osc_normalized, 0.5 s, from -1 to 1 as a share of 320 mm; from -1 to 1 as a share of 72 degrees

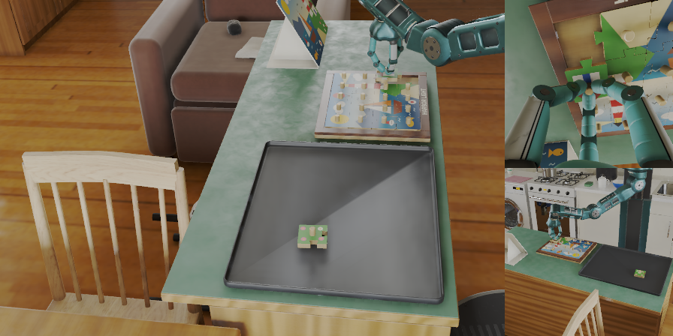R 318 -523 57, 0 0 -100, 78 63 0, 7, tips 0 -12 152, 11 6 152, -9 5 152. Base. Camera 618 1096 879, 5 -82 -57, -100 0 -7

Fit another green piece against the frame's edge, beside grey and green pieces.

[0.002, 0.000, -0.011, 0.000, 0.000, 0.000, 1.00, 0.000, 0.000, 0.000, 0.000, 0.000, 0.000, 0.000, 0.000, 0.000, 0.000, 0.000, 0.000]
